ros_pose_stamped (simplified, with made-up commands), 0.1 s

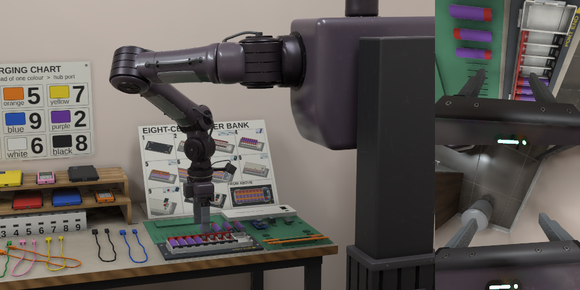R 559 -332 174, 0 0 -100, 90 44 0, 110. L 399 280 50, 0 0 -100, -100 0 0, 78. Base. Camera -1245 680 576, 95 -26 -18, -26 -96 -1
right_pose: {position: {x: 0.5593, y: -0.3316, z: 0.1738}, orientation: {x: 0.531, y: 0.847, z: 0.002, w: 0.000}}
right_gripper: {position: 0.1100}
left_pose: {position: {x: 0.3992, y: 0.2803, z: 0.0497}, orientation: {x: 0.706, y: -0.708, z: 0.000, w: 0.002}}
left_gripper: {position: 0.0780}
base: {forward: 0.0000, left: 0.0000, turn_left: 0.000}

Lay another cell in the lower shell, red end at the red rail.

right_pose: {position: {x: 0.5597, y: -0.3319, z: 0.1735}, orientation: {x: 0.531, y: 0.847, z: 0.002, w: 0.000}}
left_pose: {position: {x: 0.4407, y: 0.2633, z: 0.0487}, orientation: {x: 0.706, y: -0.708, z: 0.000, w: 0.002}}
left_gripper: {position: 0.0778}
